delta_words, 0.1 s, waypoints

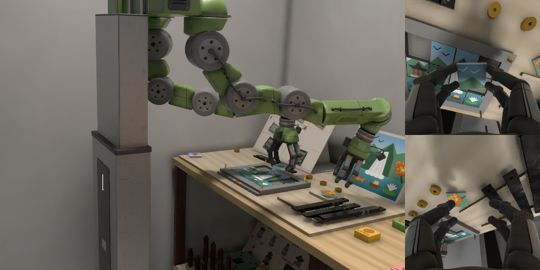R 488 485 1515, -36 93 8, -20 0 -98, 61, tips 19 -39 147, 18 38 147, -18 39 146, -18 -39 146. L 320 497 1697, -2 100 1, 69 2 -73, 50, tips 19 31 147, 18 -35 146, -18 -33 146, -18 32 146. Base. Camera 581, 1 22 97, 100 -3 0

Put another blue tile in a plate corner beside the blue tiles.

R left 1 away 1 tipaway 0i500499500m500500500r500501500 L right 21 down 14 near 26 cw 15 close 15t500490498i500514497m500515496r500487497 B500500500
